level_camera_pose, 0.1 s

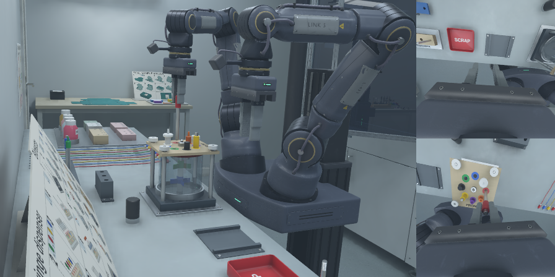R -83 127 1224, 0 100 -1, -61 0 79, 16. L 95 152 851, 0 100 0, -38 0 92, 34. Base. Camera 432, 1 19 98, 100 -5 0
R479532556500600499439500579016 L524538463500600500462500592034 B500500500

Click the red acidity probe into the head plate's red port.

R479533556500600499439501579000
